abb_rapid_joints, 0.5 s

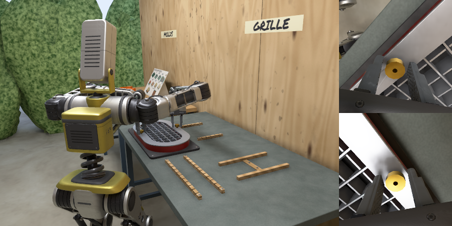R joints 103 46 -109 89 -81 80 -151, 497 -252 68, 0 0 -100, 20 -98 0, 38. L joints 95 3 -96 93 -85 85 156, 370 -68 67, 0 0 -100, 92 -40 0, 38. Torso joints 345. Base. Camera -994 -558 569, 94 22 -27, 22 -98 -4
T_ROB_R: MoveAbsJ [102.8,45.8,-109.0,88.5,-80.7,80.3,-151.1], vmax, fine, tool0;
T_ROB_R: g_MoveTo 37.7;
T_ROB_L: MoveAbsJ [94.9,3.0,-95.5,92.8,-85.3,84.6,155.6], vmax, fine, tool0;
T_ROB_L: g_MoveTo 38.0;
Set_torso [344.9];
Set_base [0.0,0.0,0.0];

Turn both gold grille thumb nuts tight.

T_ROB_R: g_MoveTo 0.0;
T_ROB_L: g_MoveTo 0.0;
